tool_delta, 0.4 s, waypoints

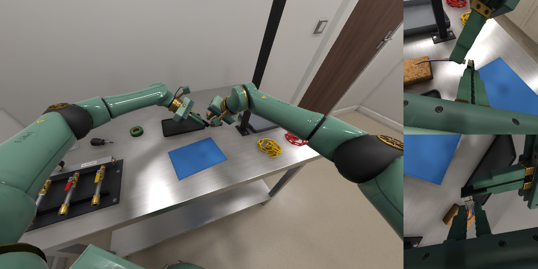R 43 368 474, -42 77 49, -81 -56 19, 14. L 2 380 460, 81 57 -16, -26 10 -96, 2. Camera 1282, 0 70 71, 100 0 0

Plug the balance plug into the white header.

R513500496500500498495 L500500500500500500498
